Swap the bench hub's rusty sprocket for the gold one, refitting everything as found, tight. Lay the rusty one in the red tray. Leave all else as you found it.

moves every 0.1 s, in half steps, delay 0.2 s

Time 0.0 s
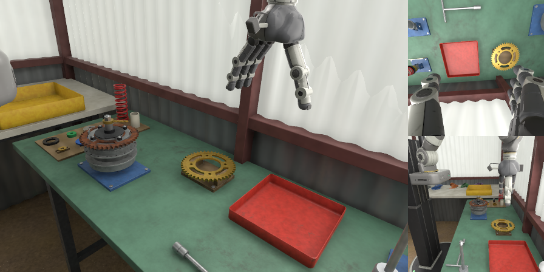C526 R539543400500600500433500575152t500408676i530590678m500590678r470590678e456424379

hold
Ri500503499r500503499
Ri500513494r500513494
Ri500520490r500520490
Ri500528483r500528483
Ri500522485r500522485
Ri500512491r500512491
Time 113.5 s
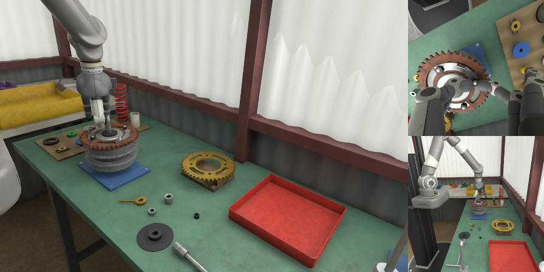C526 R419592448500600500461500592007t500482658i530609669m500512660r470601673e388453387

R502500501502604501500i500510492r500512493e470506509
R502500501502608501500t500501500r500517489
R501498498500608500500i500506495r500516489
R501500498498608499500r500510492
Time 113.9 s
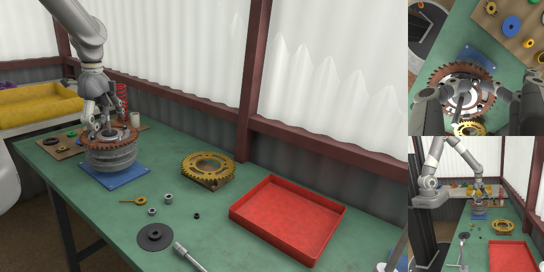C526 R420593448500600500522500598013t500480658i530611668m500517661r470606670e383453388

R501502498500608500500i500506495r500505496e459514516
R501500498501608498500i500513489r500503497
R501498498500606500500
R501500498500600500500
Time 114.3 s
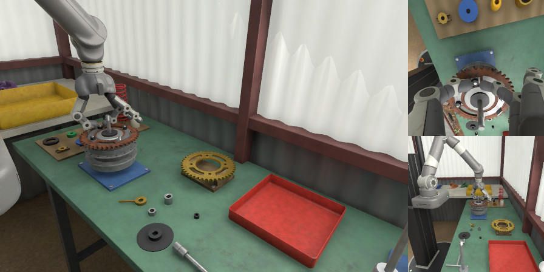C526 R420593448500600500582500557013t500481658i530612667m500517661r470621660e375456391

R500502500500562500500i500506495r500501499
Ri500503497r500501499
Ri500504496
Ri500503497
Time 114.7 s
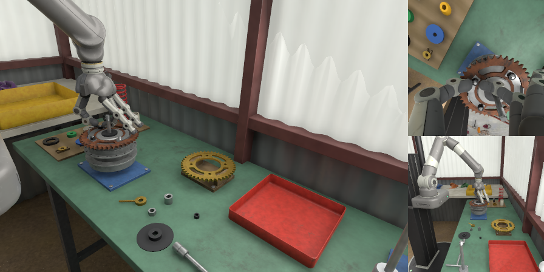C526 R420593447500600500599500484013t500481658i530621660m500517661r470624658e367459394

Rt500504500m500495500
Rt500505500m500494500
R501500498500498500500t500505500i500503497
R500500500500492500500t500500499m500499499
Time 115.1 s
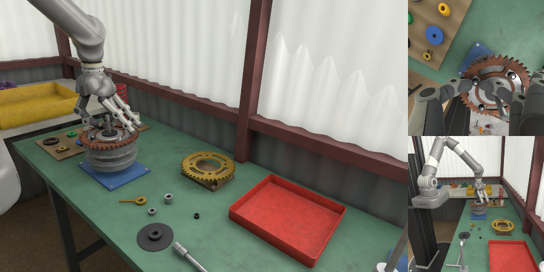C526 R420593447500600500598500482011t500481658i530622660m500516661r470624657e367459394

R502500501500480500500t500503497i500501499m500494496r500498502
R502500501500444500500i500499500r500495504
R500500500500410500500t500503498i500499501r500494505e536484487
R500500500500394500500t500504498i500499500m500494497r500494505
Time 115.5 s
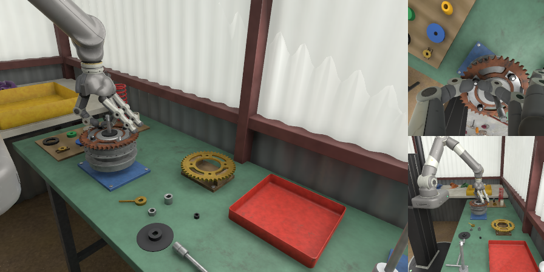C526 R420593447500600500599500490007t500483658i530621661m500513660r470624657e369458393

R500500500500392500500i500500499m500493497r500495504
R500500500500392500500t500505497i500499501r500494505
R500500500500392500500i500492505m500492496r500493505e532492490
R499500502500392500500t500506497m500491496r500492505
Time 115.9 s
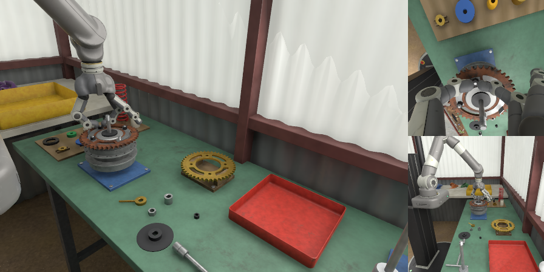C526 R420593448500600500585500553007t500483658i530617663m500513660r470618662e377455390

R499500502500394500500i500494504m500490495r500493505
R500500500499394502500t500507496i500494504r500493504
R500500500499400502500i500493504m500489494r500494504
R500500500500438500500t500508495i500493504m500488493r500495503
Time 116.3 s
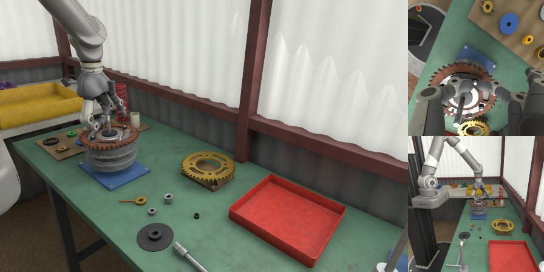C526 R419592448500600500508500600006t500483658i530610668m500513660r470609669e385453388

Rt500509495i500494503m500487493r500495503
Ri500495503m500486493r500495502
Rt500510494i500495503m500486492r500496502
Rt500508496m500489494
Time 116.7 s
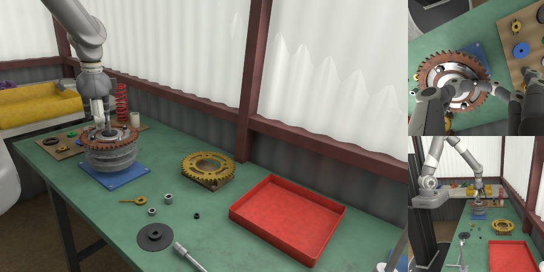C526 R419592448500600500460500592006t500483658i530603672m500513660r470603672e389452386

Rt500503499i500501499m500496498r500501500
Rt500499500i500503498m500501500r500503499
R500500500500508500500t500498500m500502500r500502499e492502503
R500500500500522500500t500496500m500504500e489502506
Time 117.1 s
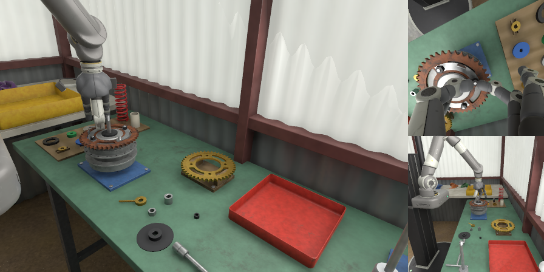C526 R419592448500600500460500592006t500483658i530599674m500513660r470600674e389452386

R500500500500556500500t500498500i500505497m500504500r500504497
R502500501500590500500i500513492r500514491
R502502501500604500500i500518489r500516490
R500500500500608500500i500516489r500516489e468508510
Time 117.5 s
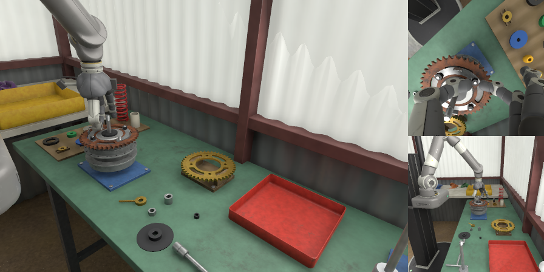C526 R419592448500600500482500598012t500480658i530602673m500516660r470602673e386453387

R501500498500608500500i500510492r500511492
R501500498500608500500i500505496r500507494
R503500499501608498500e461512512
R501500498501608498500r500502498
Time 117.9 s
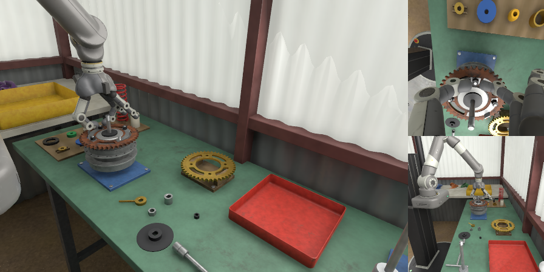C526 R420593448500600500568500573013t500480658i530619662m500517660r470622659e380454390

R499500497500608500500i500505496r500503497
R501500498500600500500e455520516
R500500500500560500500i500502498r500504496
R498500499500518500500
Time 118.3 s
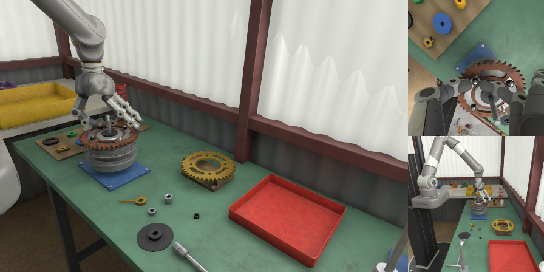C526 R420592447500600500600500499013t500480658i530623658m500517660r470622660e371457392

hold
hold
Rt500505500m500495500r500503497
R500500500500498500500
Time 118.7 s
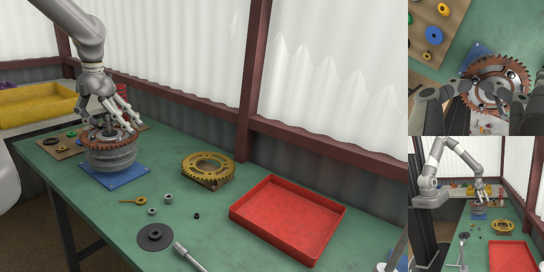C526 R420592447500600500598500481013t500480658i530624657m500517660r470622660e367459394

R500500500500492500500t500505500m500495500
R500500500500478500500t500500499m500494500
R502502501500444500500t500501498i500499500m500496498r500503497
R502502501500410500500t500503497i500495504m500495496r500501499
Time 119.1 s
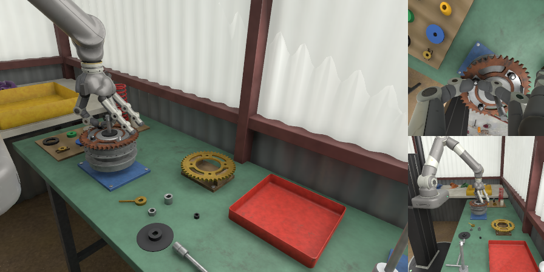C526 R420592447500600500599500487006t500483659i530624657m500513661r470621660e368459394

R499500502500394500500i500493505m500496497r500499500
R499500502500392500500i500495504r500499501e538486487
R499500502500392500500t500504498i500495504m500494497r500499500
R499500502499392502500t500505498i500496503m500493497r500500499
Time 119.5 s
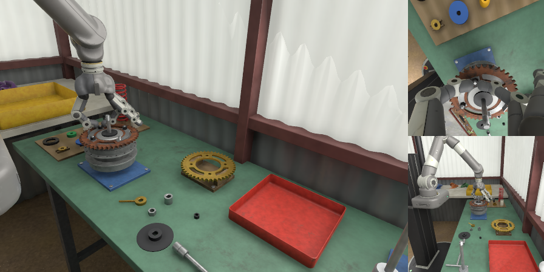C526 R420592448500600500585500552007t500483658i530619661m500513660r470618663e376456391

R497500501499392502500t500506497i500495504m500492496r500499501
R497500501502392501500i500494504r500492505e526494489
R497500501502392501500i500494504m500491495
R498500499500400500500t500507497i500493504m500490495r500497502
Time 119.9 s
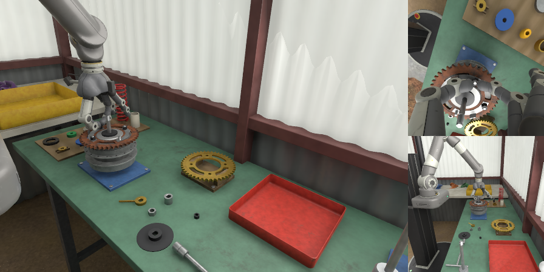C526 R420592448500600500518500598006t500483658i530614665m500512660r470617663e384453388

R500500500500440500500t500508496i500494504m500490494r500504497
R500500500500480500500i500495504m500489494r500506496
Rt500508495i500495503m500488493r500504497
Rt500509495i500493504m500487493r500502499
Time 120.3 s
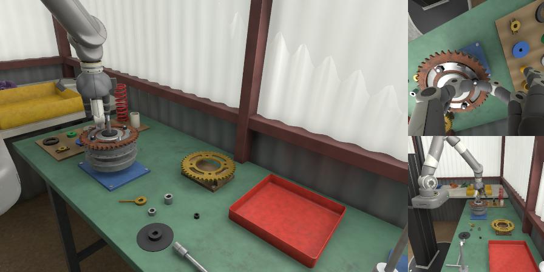C526 R419592448500600500460500592006t500483658i530606670m500513660r470608670e388452386

Rt500507496i500496502m500490494
R500500500499502502500t500502499i500502499m500496498r500501499
R500500500499504502500t500499500i500505498m500501500
R500500500500508500500t500498500i500504498m500502500
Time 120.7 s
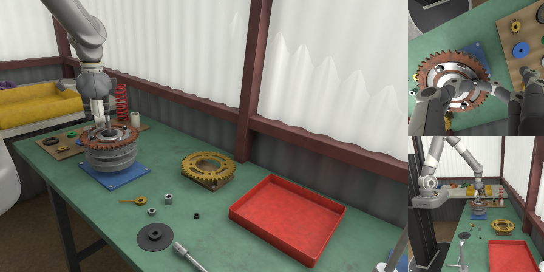C526 R419592448500600500460500592006t500483658i530601673m500513660r470610669e388452386

R500500500501520498500t500496500m500504500r500499501
R500500500500556500500t500498500i500504498m500504500r500501499
R500500500500592500500i500511492r500508494
R502500501500606500500i500513491r500507495e467508512
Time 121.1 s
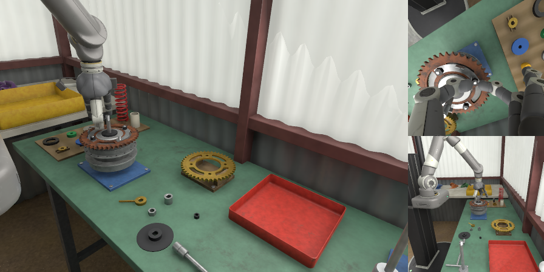C526 R419592448500600500467500595010t500481658i530605671m500514660r470610669e388452386

R503500499500608500500t500501500i500511492
R500500500500608500500i500509492r500511491
R501500498500608500500i500505495r500509492
R501500498500608500500i500505496e462512515
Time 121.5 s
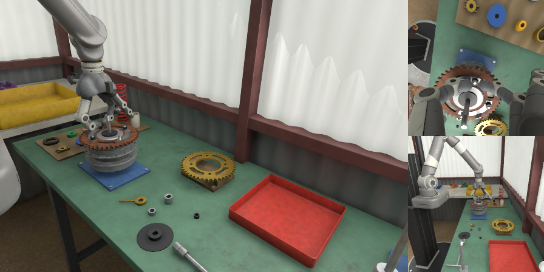C526 R420592448500600500551500586013t500480658i530620661m500517660r470616664e382454389

R501500498500608500500i500505496
R501500498500606500500
R501500498500600500500i500503497
R501500498500560500500
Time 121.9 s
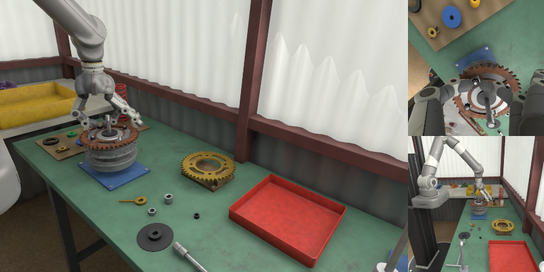C526 R420592448500600500598500519013t500481658i530622659m500517660r470624657e374456392

R500500500501518498500i500501499
R500500500500502500500
hold
hold
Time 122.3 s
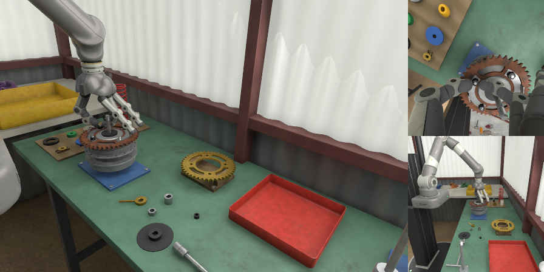C526 R420592448500600500598500481013t500481658i530624657m500517660r470624657e368458393

R501500498t500504500m500496500
R501500498500498500500t500505500m500495500
R503500499500492500500t500505500m500495500
R502500501500478500500t500500499m500495500
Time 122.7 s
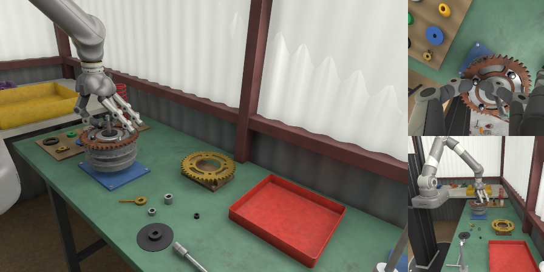C526 R420592447500600500598500482009t500482658i530625657m500515660r470624657e368458393

R502502501500444500500t500502498i500499501m500497498e518494494
R500502500500410500500t500505496i500495505m500492495r500494505
R499502502500394500500t500509494i500493506m500488492r500493506
R499500502500390500500t500509495i500492507m500487492r500492506
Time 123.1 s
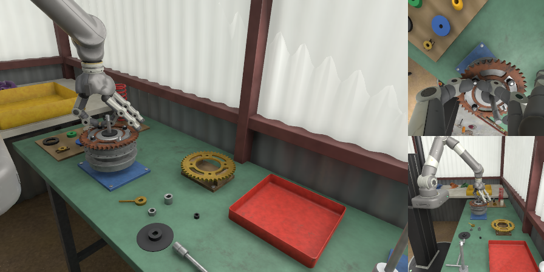C526 R420592447500600500600500504006t500483659i530625657m500512660r470624657e371457393

R499500502500392500500t500510495i500491507m500486492r500492506
R499500502500394500500i500493505r500492506e532490490
R499500502500392500500i500494504r500492505
R499500502500392500500i500495503r500492505
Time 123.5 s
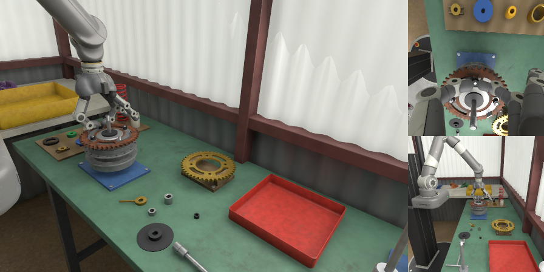C526 R420592448500600500565500576006t500483658i530615665m500513660r470616664e380454389

R500500500501394503500i500495503r500492505
R500500500501400503500i500494503r500492505e520496493
R499500502500438500500i500494503r500492505
Ri500494503r500493504
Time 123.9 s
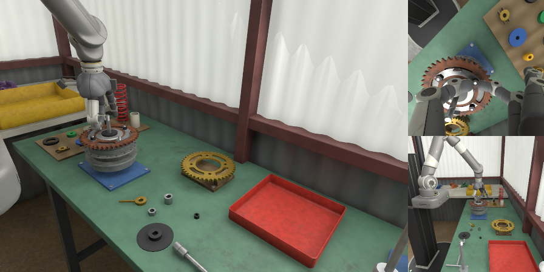C526 R419592448500600500477500597006t500483658i530607671m500513660r470605671e387452387

Ri500494503
hold
Rt500507496m500489494r500499500
Rt500502499i500501499m500496498r500501500
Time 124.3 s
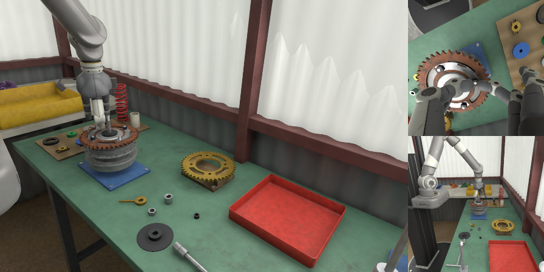C526 R419592448500600500460500592006t500483658i530599674m500513660r470597676e388452386

Rt500499500i500503498m500501500
R500500500500510500500t500498500m500502500
R500500500500522500500t500497500i500502499m500504500
R500502500500558500500t500497500
R502500501500592500500t500499500i500511494r500511493
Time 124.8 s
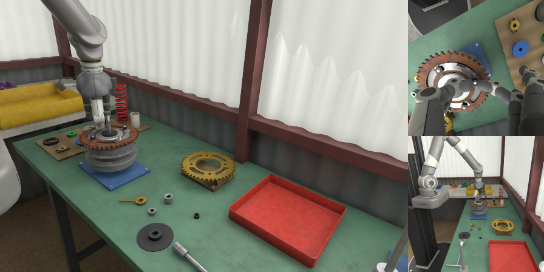C526 R419592448500600500465500593008t500482658i530600673m500514660r470598676e388452386

R502500501500606500500i500518489r500517489
R503500499500608500500i500518488
R501500498500608500500i500513490r500514490e466508510
R501500498500608500500i500507494r500511491
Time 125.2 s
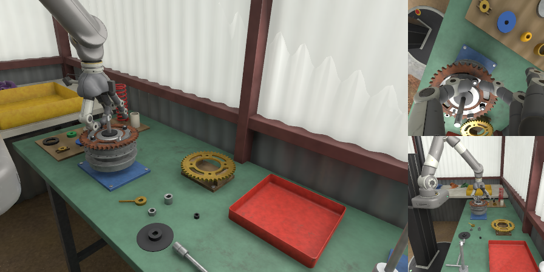C526 R420592448500600500532500595013t500480658i530614666m500516660r470610668e384453388

R501500498500606500500i500505496r500509493
R501500498500606500500e458512513
R501500498500608500500
R498500499501600498500
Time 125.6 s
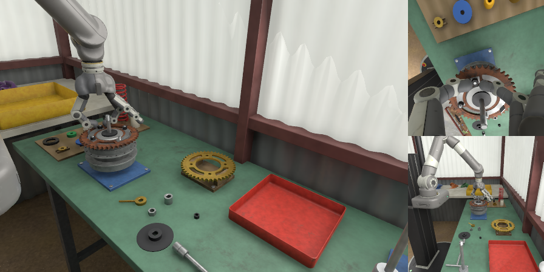C526 R420592448500600500592500539013t500480658i530624658m500517660r470623658e377455390

R501500498501562498500
hold
hold
hold
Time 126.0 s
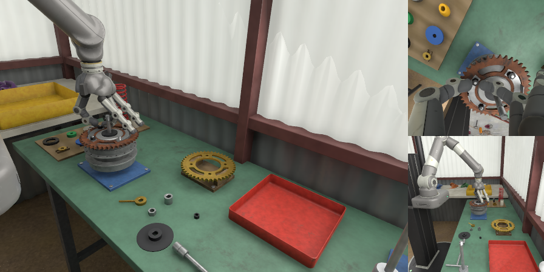C526 R420592447500600500598500481013t500480658i530625657m500517660r470624657e368458393

Rt500506500m500495500
R500500500500498500500
R500500500500492500500m500495500
R502500501500478500500t500499499m500498500
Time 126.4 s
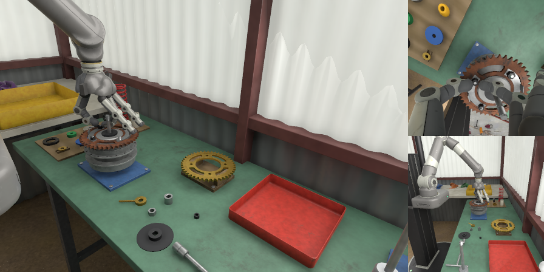C526 R420592447500600500598500482009t500482659i530625657m500514660r470624657e368458393

R502502501500444500500t500503497i500499501m500494497r500499501
R500502500500410500500i500497503m500495497r500497503
R500500500499394502500i500496504m500495497r500496504e539486488
R500500500499390502500t500504498i500495504m500494497r500495504
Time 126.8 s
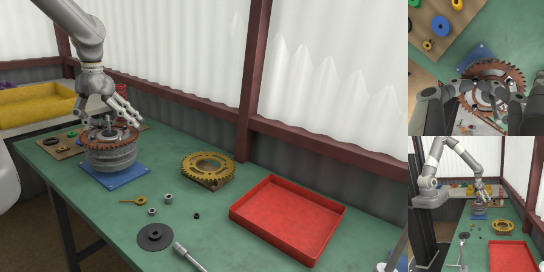C526 R420592448500600500599500513007t500483658i530624657m500513660r470624657e371457392

R499500502500392500500t500505498i500495504m500493497r500495504
R499500502500392500500t500505497i500497502m500493496r500497502
R499500502500392500500t500506497i500499500m500492496r500499500
R500500500500394500500
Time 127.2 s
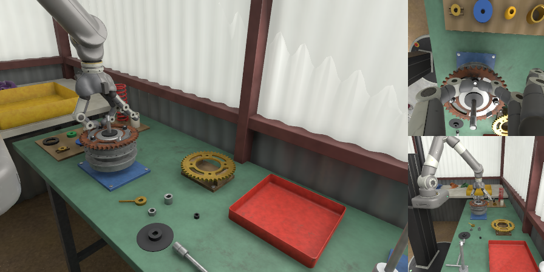C526 R420592448500600500556500583006t500483658i530615665m500513660r470615665e380454389

R500500500500394500500t500507496i500502499m500490495r500502499e523496492
R500500500500400500500
R500500500499438502500t500508496i500502499m500489494r500502498
Ri500499500m500488493r500499500
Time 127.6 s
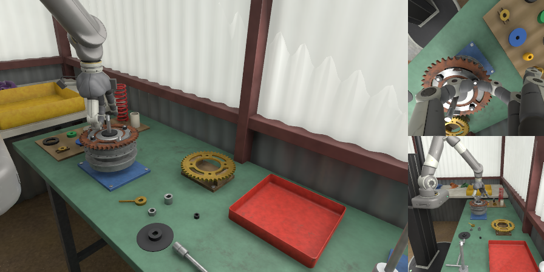C526 R419592448500600500477500597006t500483658i530612668m500513660r470612668e387453387

Rt500509495i500498502m500487493r500497502
Ri500498501m500486492r500493505
Rt500507496m500489494r500494504
Rt500502499m500496498r500499500
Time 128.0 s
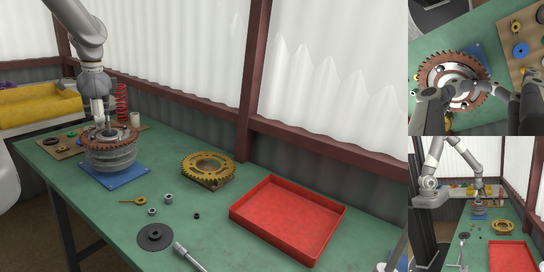C526 R419592448500600500460500592006t500483658i530610669m500513660r470611668e389452386

R499500502500502500500t500499500i500497502m500501500r500504497
R499502502500508500500t500498500m500502500
R500502500500520500500t500496500m500504500
R500500500500556500500t500497500i500499501
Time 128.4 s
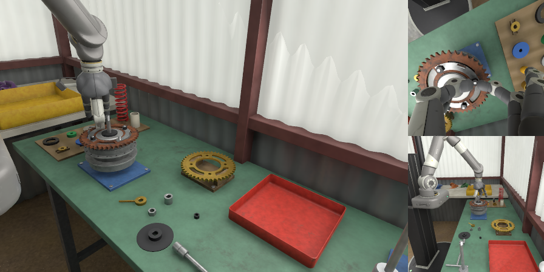C526 R419592448500600500461500592006t500483659i530609669m500512660r470608670e389452386

R502500501500592500500i500501500m500503500r500502499e475504509
R503500499501606498500t500501500i500511492r500508494
R501500498501606498500i500513490r500510492
R501500498500608500500r500509492
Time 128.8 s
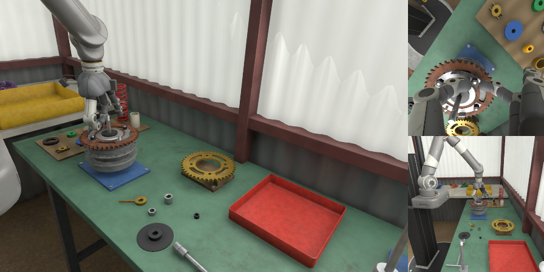C526 R420592448500600500512500599014t500479658i530608670m500517660r470612667e386453388

R501500498500608500500i500506495r500507494e464510513
R501500498500608500500i500505496
R501500498500608500500i500505496
R501500498500608500500r500501499e455518516
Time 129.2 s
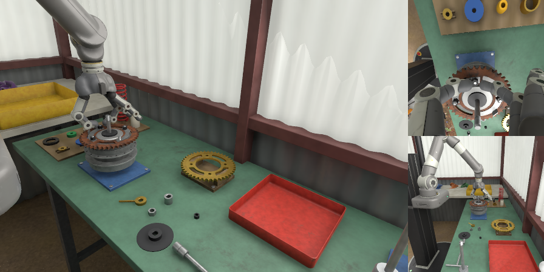C526 R420592448500600500582500558013t500481658i530617664m500517660r470623658e379455390

R500500500501598498500i500505495
R498500499501560498500i500504496
R501500498500520500500i500504496
hold
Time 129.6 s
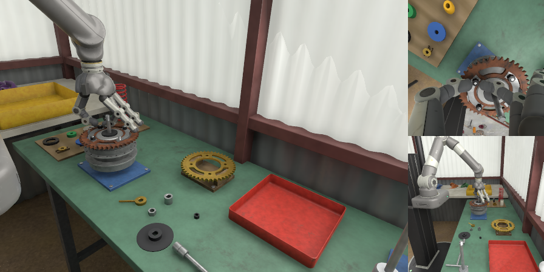C526 R420592448500600500599500485013t500481658i530621660m500517660r470624657e369458393

hold
Rt500505500i500504496m500496500
R500500500500496500500m500495500
R500500500500490500500t500505500m500495500
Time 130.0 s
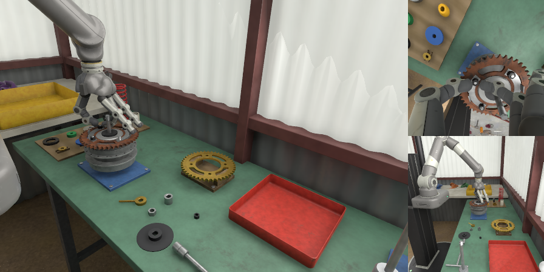C526 R420592447500600500598500481013t500481658i530621660m500517660r470624657e368458393

R502500501500480500500t500499499m500495500
R502502501500444500500t500501498i500504496m500496498r500499501
R500502500500408500500t500503497i500502498m500495497r500496504
R499500502500394500500i500501499r500495505
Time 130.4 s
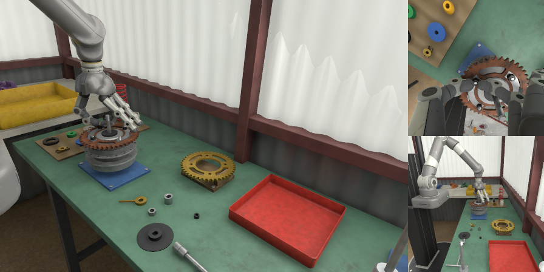C526 R420592448500600500600500495007t500483659i530620661m500513661r470624657e369458393

R499500502500392500500i500500499m500496498r500493506e537488489
R499500502499392502500i500500499m500495497r500496503
R499500502499392502500t500504498i500500499r500498502
R499500502500394500500t500505498i500501499m500494497r500496503
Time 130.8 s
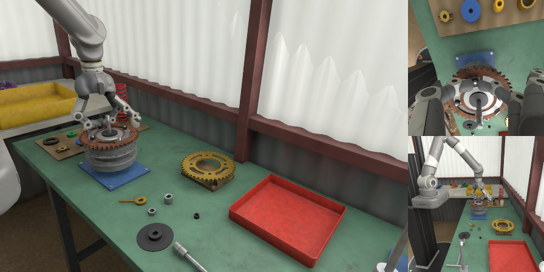C526 R420592448500600500579500561007t500483658i530617663m500513660r470620661e378455390

R499500502500392500500t500506497i500502498m500493496r500495504
R499500502500392500500e523496492
R499500502502400501500i500502498m500492495r500496503
R499500502500440500500
